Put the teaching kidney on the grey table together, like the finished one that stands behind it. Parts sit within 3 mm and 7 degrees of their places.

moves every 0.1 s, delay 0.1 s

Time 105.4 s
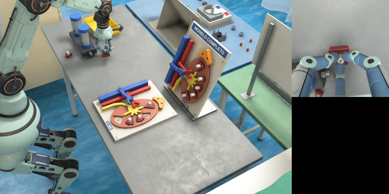C547 R452764578500600500480500402008t500489646i511506645m490506646e397658525

R502488488500498500500
R504484477500496500500
R507483463500492500500t500511494
R509485452499489500500
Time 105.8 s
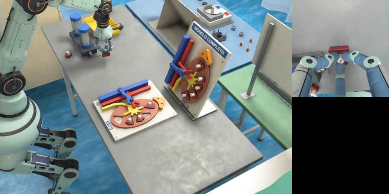C547 R453758570500600500485500401007t500489646i511506645m490506646e393654519

R511487443499485500500
R511490442499482501500
R511493441499481501500
R512495441499480500500
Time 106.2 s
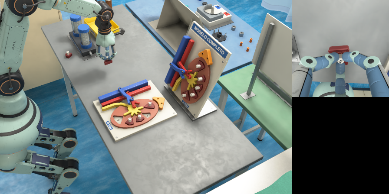C547 R458753545499600500509500400007t500489646i511506645m490506646e388650510

R512497439499478500500
R512498440499478501500
R512500439498478501500
R512502439498479501500
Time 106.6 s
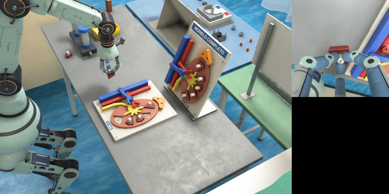C547 R462751522498600500536500407007t500489646i511506645m490506646e387650506

R512504439499480500500
R512506439499482500500
R512508439499485501500
R512510441499488501500
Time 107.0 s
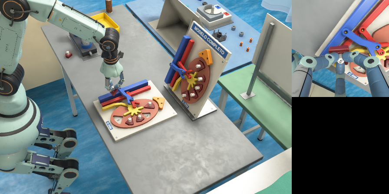C547 R467753492497600498564500423007t500489646i511506645m490506646e393652501

R511513448499492500500
R509516458
R506517472
R503515486
